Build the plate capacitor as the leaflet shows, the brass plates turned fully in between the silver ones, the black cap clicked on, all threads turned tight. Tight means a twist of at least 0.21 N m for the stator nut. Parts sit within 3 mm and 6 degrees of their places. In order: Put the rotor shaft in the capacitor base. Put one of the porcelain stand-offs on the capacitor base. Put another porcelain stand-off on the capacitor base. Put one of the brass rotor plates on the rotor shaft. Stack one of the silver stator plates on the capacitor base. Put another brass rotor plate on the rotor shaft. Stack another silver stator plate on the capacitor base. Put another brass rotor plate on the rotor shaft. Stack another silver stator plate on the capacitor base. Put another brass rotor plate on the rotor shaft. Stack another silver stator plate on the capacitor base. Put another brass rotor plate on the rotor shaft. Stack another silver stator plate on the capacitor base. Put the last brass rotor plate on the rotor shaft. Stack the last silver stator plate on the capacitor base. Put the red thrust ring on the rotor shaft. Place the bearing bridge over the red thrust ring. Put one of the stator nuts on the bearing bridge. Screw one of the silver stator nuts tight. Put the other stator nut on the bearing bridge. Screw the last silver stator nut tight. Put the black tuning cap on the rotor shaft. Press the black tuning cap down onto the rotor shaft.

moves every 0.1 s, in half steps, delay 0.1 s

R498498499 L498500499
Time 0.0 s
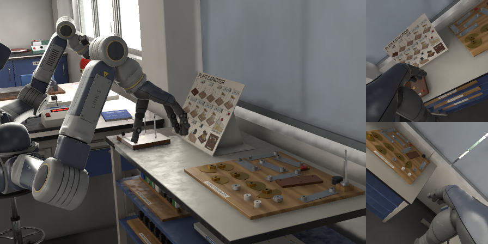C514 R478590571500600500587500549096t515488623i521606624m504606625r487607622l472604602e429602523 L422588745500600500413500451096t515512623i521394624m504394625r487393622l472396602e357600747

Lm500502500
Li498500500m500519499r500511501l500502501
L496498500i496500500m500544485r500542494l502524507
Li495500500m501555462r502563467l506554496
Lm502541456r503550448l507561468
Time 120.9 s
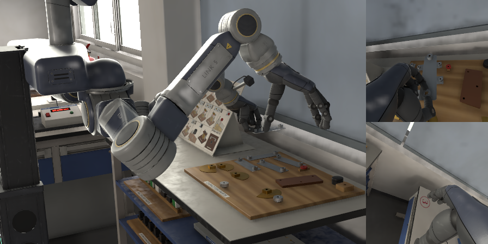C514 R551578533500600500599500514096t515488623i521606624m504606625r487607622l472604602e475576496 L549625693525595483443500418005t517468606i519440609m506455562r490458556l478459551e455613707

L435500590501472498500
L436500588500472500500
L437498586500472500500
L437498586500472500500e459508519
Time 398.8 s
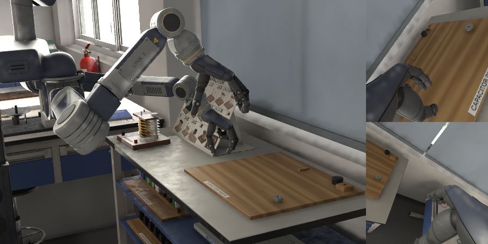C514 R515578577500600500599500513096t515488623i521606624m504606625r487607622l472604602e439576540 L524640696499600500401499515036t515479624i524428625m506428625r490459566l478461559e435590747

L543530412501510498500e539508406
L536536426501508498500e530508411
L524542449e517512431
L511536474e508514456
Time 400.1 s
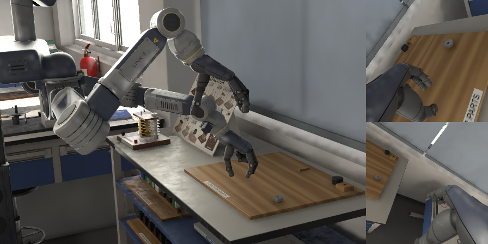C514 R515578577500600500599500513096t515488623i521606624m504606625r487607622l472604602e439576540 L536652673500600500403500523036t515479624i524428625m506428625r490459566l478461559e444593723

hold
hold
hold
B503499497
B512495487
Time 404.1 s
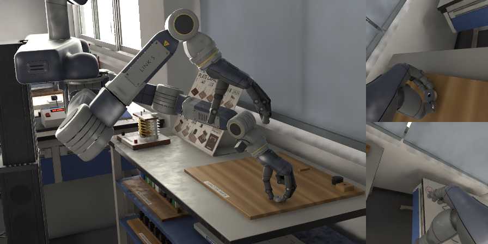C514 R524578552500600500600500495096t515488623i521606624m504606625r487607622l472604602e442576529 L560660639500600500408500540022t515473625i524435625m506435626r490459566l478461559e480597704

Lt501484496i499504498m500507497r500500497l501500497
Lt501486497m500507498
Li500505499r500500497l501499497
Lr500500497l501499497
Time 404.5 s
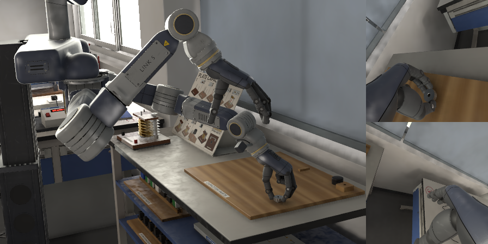C514 R524578552500600500600500495096t515488623i521606624m504606625r487607622l472604602e442576529 L560660639500600500408500540020t515471624i524435625m506436625r490460563l479461557e480597704

hold
Lt500489497r500500497l500500498
L497482501
L497454501r500499497l500500498
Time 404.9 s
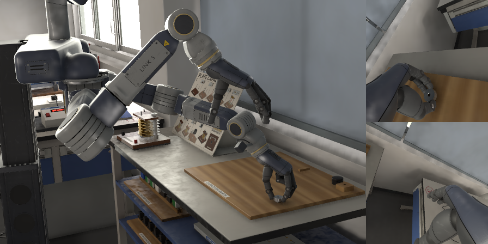C514 R524578552500600500600500495096t515488623i521606624m504606625r487607622l472604602e442576529 L560660639500600500408500540020t515471624i524435625m506435626r490460560l479460554e480597704

L497422501
L495400502e513450514
L497390503t501488497r499499498l500499499
L497388501i499506499m499508497
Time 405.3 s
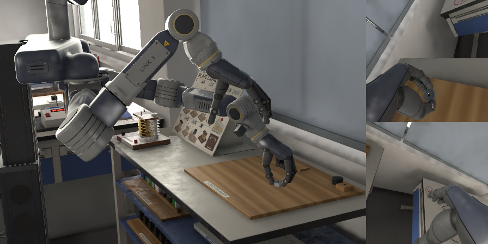C514 R524578552500600500600500495096t515488623i521606624m504606625r487607622l472604602e442576529 L560645639500600500408500540020t515471624i524435625m507435626r490459558l479460552e481590707

L497398501t501487496i499506498l500499499
L497416501r500499499l500499499
L497444503m500508497
L495474502t501488497i499505499m500507497
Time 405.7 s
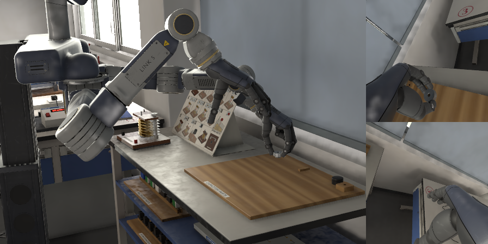C514 R524578552500600500600500495096t515488623i521606624m504606625r487607622l472604602e442576529 L560623639500600500408500540020t515471624i524436625m506436626r490458556l478459551e483580708

hold
L497498501
hold
L497498501
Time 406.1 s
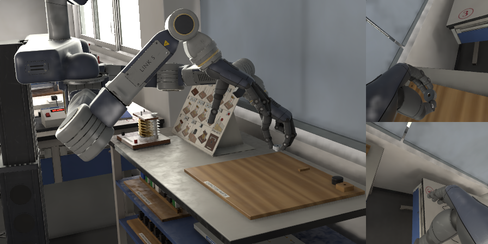C514 R524578552500600500600500495096t515488623i521606624m504606625r487607622l472604602e442576529 L560620639500600500408500540020t515471624i524435625m506436625r490457556l478458551e483579708

B501504503
B503515513
B505531526
B507544537
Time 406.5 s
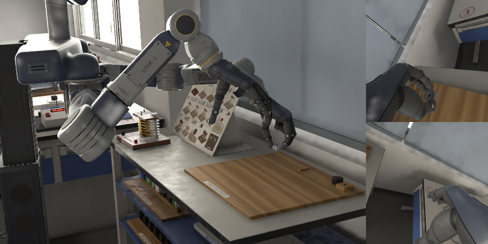C514 R525579555500600501600500497096t515488623i521606624m504606625r487607622l472604602e444576533 L560620643500600501408500538020t515471624i524435625m506436625r490457556l478458551e482579712

B508551543
B508551544
B507545538
B505532527
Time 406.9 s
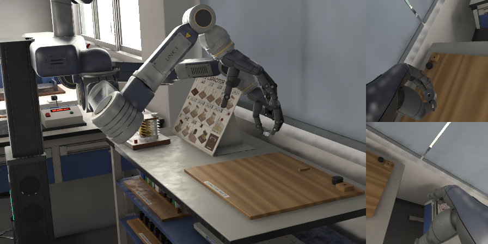C514 R534577596500600499600500510096t515488623i521606624m504606625r487607622l472604602e457576560 L559620687500600499404500527020t515471624i524435625m506436625r490457556l478458551e472579743

B502516514
hold
hold
hold
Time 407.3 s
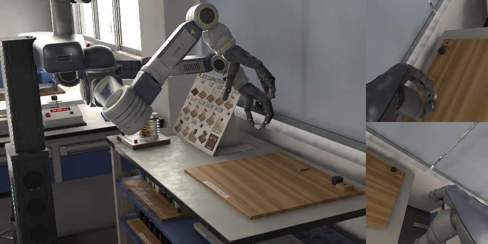C514 R536578610500600500599500515096t515488623i521606624m504606625r487607622l472604602e460576572 L555620703500600500402500522020t515471624i524435625m506436625r490457556l478458551e467579755

L499500508500500500500
hold
hold
hold
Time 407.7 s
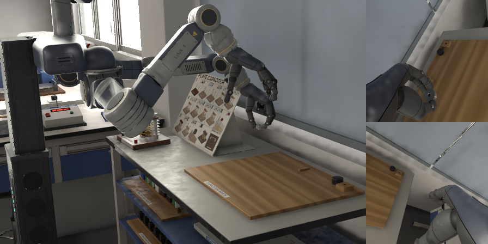C514 R537578609500600500599500514096t515488623i521606624m504606625r487607622l472604602e461576572 L556620702500600500402500522020t515471624i524435625m506436625r490457556l478458551e467579754

hold
hold
L481498524500490500500
L462498549500480500500
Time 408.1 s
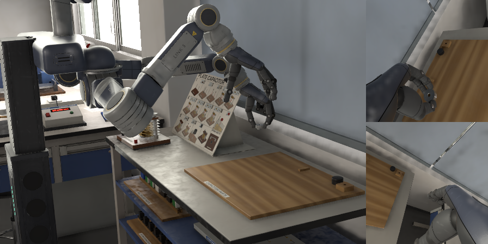C514 R536578609500600500599500514096t515488623i521606624m504606625r487607622l472604602e461576572 L556620702500600500402500522020t515471624i524435625m506436625r490457556l478458551e467579754

L448498569500472500500t500487497i499506498
L441498577500466500500t500486496i499507498e470502574
L437500580500464500500t500484495m500508497e466498573
L437498580500464500500t501483495i499507498e465498566
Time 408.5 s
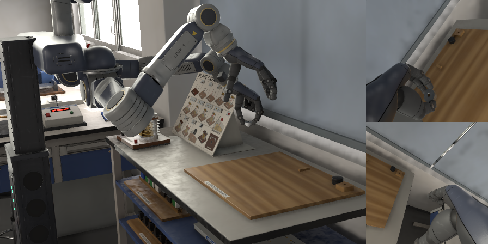C514 R536578610500600500599500514096t515488623i521606624m504606625r487607622l472604602e461576572 L546620715500600500400500502020t515471624i524436625m506436625r490457556l478458551e462580769

L437498580499464502500e464504558
L437500580499462502500e461504555
L437500580500462500500e461500551
L436498581502464501500e460502546
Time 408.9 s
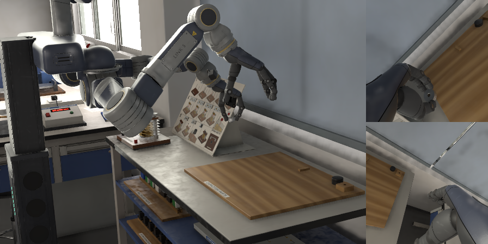C514 R536578609500600500599500514096t515488623i521606624m504606625r487607622l472604602e461576572 L533620732501600500403500474020t515471624i524436625m506436625r490457556l478458551e453580784

L436500581501464503500e456502546
L439500580499464502500e456502542
L439500580499464502500e455500539
L437500580501464503500
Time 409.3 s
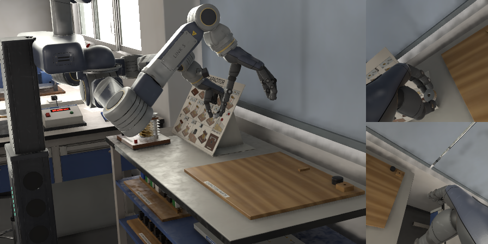C514 R536578609500600500599500514096t515488623i521606624m504606625r487607622l472604602e461576572 L520621750501600500414501449020t515471624i524436625m506436625r490457556l478458551e443581795

L436500581501464503500
L437498580500464500500e449502532
L437500580500462500500e448502530
L437500580501464503500e447506527
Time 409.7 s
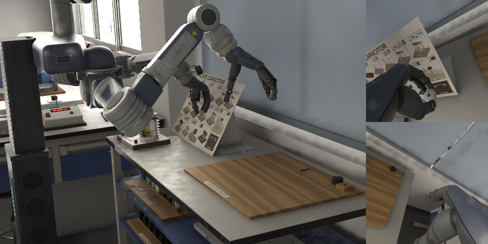C514 R536578609500600500599500514096t515488623i521606624m504606625r487607622l472604602e461576572 L507621768501600500431500428020t515471624i524436625m506436625r490457556l478458551e432582803

L437500580501464503500t501485496i498507498e448504523
L439500580500464500500t502483495i498508498e445502522
L439500580500464500500t502485496i498507498e443486521
L437500580500464500500t501488497i499505498m500506498e442474518
